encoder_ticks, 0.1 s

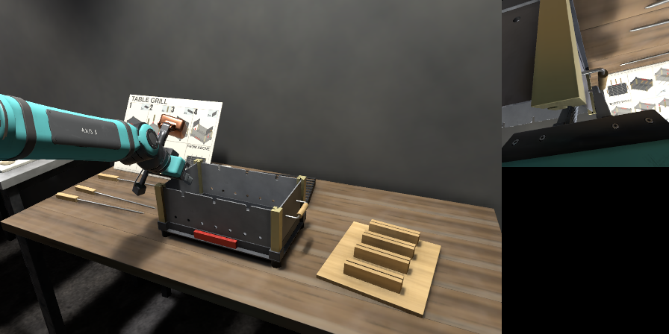R joints -27 -7 119 -19 24 24, 660 271 125, 68 20 -71, -28 96 0, 26. Base. Camera 117 -477 546, 68 62 -39, 66 -75 -2
1743,1973,3407,1837,2317,2327,26,0,0,2048

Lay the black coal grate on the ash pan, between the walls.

1743,1968,3395,1849,2333,2314,26,0,0,2048
